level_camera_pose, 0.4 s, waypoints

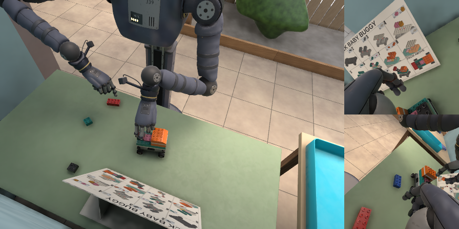R -251 736 651, 0 100 -1, 94 0 -33, 60, tips 15 -5 124, 15 98 126, 7 44 74, -10 40 66, -21 39 60. L -65 719 442, 0 100 -2, 14 2 99, 44, tips 15 -17 124, 23 -76 125, 6 -76 125, -10 -40 64, -21 -39 57. Base. Camera 883, 6 81 59, 100 -8 0
R437684413500600499594500467060t500500500i500500500m500500500r500500500l500500500 L484680360500600498514502599044t500500500i500500500m500500500r500500500l500500500 B500500500

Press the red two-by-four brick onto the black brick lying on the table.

R440703424500600499599500489060 L497665344500600499519501598044r500500502l500500502
